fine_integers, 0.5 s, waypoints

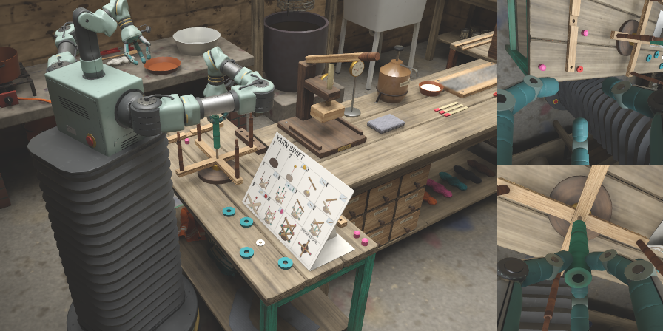R 445 -118 1012, -4 0 -100, -47 -89 1, 17, tips 0 -17 145, 12 8 146, -16 9 146. L 532 391 1095, -6 -56 -83, 36 -78 50, 50, tips 0 33 147, 29 -16 146, -29 -17 146. Base. Camera -811 -1298 1959, 64 52 -56, 63 -78 -1
44533,-11761,101227,30451,-7517,-578,1726,0,-1698,14496,1200,771,14566,-1636,894,14615,53179,39117,109468,25202,4484,-2149,5038,0,3335,14659,2857,-1641,14629,-2885,-1656,14644,0,0,0

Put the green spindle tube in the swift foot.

44541,-11740,96088,30463,-7514,-545,1986,-100,797,12996,-2114,-820,11961,2048,-1023,11518,53169,39129,109476,25203,4484,-2148,5094,0,3369,14674,2949,-1669,14638,-2973,-1730,14716,4,-7,3
